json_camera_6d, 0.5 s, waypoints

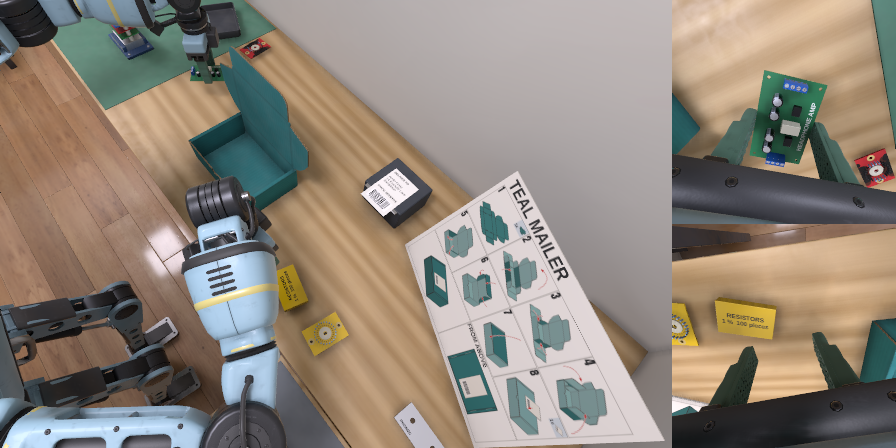R -147 54 701, 11 39 91, -72 -60 34, 59. L -337 -409 938, -5 44 90, -6 -90 44, 57. Base. Camera 769, 5 -44 -89
{"right": {"position": [-0.147, 0.054, 0.701], "rotation": [-0.686, 0.694, -0.218, -0.720, -0.604, 0.342], "gripper": 0.059}, "left": {"position": [-0.337, -0.409, 0.938], "rotation": [-0.997, 0.028, -0.070, -0.057, -0.897, 0.438], "gripper": 0.057}, "base": [0.000, 0.000, 0.000]}

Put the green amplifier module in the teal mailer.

{"right": {"position": [-0.119, 0.084, 0.702], "rotation": [-0.050, 0.910, -0.412, -0.999, -0.044, 0.025], "gripper": 0.079}, "left": {"position": [-0.346, -0.354, 0.820], "rotation": [-0.933, -0.344, 0.106, 0.356, -0.832, 0.426], "gripper": 0.051}, "base": [0.000, 0.000, 0.000]}
